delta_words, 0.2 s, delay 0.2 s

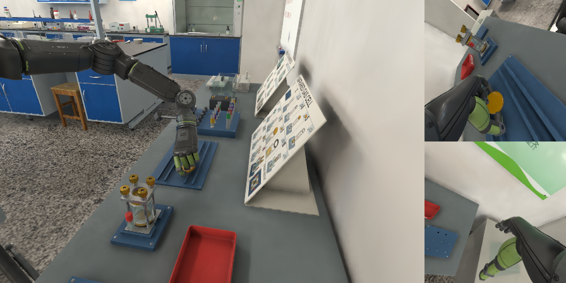R -297 43 42, 0 100 0, 90 0 -44, 96, tips 15 -12 123, 21 106 124, 4 106 125, -13 107 122, -28 104 102. L -70 462 651, 24 97 -5, 19 0 98, 29, tips 16 -16 108, 16 -77 109, 6 -44 67, -10 -40 60, -21 -40 54. Base. Camera 467, 1 48 88, 100 -1 0

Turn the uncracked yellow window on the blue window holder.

R right 0 L up 14 close 15t500497500i500502499m500500497r500500498l500499498 B500500500
